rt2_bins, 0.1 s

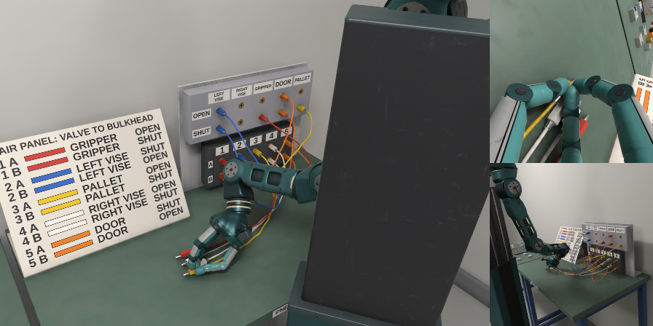R 26 359 22, -70 46 -55, 22 87 44, 0, tips 0 -11 151, 9 5 151, 1 -1 145. Base. Camera -675 63 739, 83 23 -50, 29 -96 5

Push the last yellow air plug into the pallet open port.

0 128 128 128 128 128 128 224 128 128 128 128 128 128 128 128 128 128 128 128
